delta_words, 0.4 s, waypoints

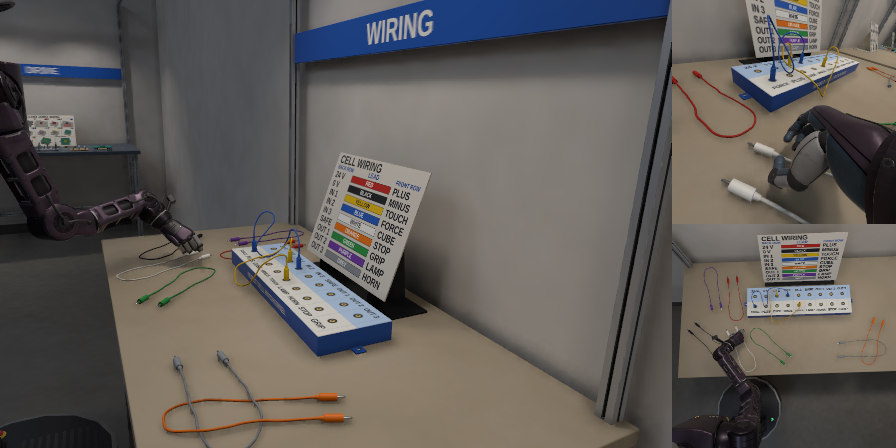R -405 448 1389, 31 86 41, 80 0 -60, 12, tips 14 22 90, 14 57 92, 5 36 62, -8 34 55, -18 33 50. Base. Camera 481, 1 25 97, 100 -3 0

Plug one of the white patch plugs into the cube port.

R right 21 down 35 away 14 tipaway 0 open 1t499499500i500500500m500500500r500500500l501499500 B500500500
